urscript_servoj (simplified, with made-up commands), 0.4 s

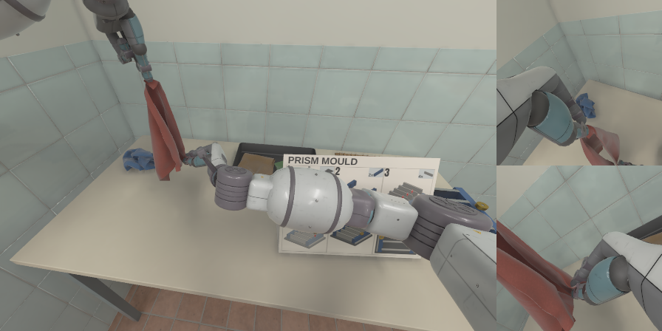R joints 89 23 -83 115 2 -59 147, 686 245 198, 25 89 -38, 96 -28 0, 0, tips 22 51 154, 30 66 156, 6 63 154. L joints 134 58 -82 112 70 -109 100, 697 315 455, 13 -11 -99, -62 -78 0, 0, tips 22 -45 154, 26 -64 155, 9 -56 78. Torso joints 461. Base. Head 6 40. Camera 211 8 589, 76 7 -64, 10 -100 0
right: servoj([1.5508, 0.4040, -1.4487, 2.0059, 0.0349, -1.0232, 2.5605])
right: rq_move(255)
right: set_thumb([0.022, 0.051, 0.154])
right: set_index([0.030, 0.066, 0.156])
right: set_middle([0.006, 0.063, 0.154])
left: servoj([2.3452, 1.0100, -1.4302, 1.9617, 1.2149, -1.8958, 1.7513])
left: rq_move(255)
left: set_thumb([0.022, -0.045, 0.154])
left: set_index([0.026, -0.064, 0.155])
left: set_middle([0.009, -0.056, 0.078])
set_torso([0.461])
set_base([0.000, 0.000, 0.0000])
set_head([0.0978, 0.6994])

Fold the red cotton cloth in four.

right: servoj([1.5733, 0.4221, -1.4535, 2.0261, 0.0782, -1.0340, 2.5308])
right: set_thumb([0.025, 0.081, 0.141])
right: set_index([0.029, 0.045, 0.147])
right: set_middle([0.007, 0.055, 0.150])
left: servoj([2.3405, 1.0262, -1.4259, 1.9759, 1.2161, -1.8766, 1.7257])
left: set_thumb([0.024, -0.073, 0.143])
left: set_index([0.030, -0.036, 0.142])
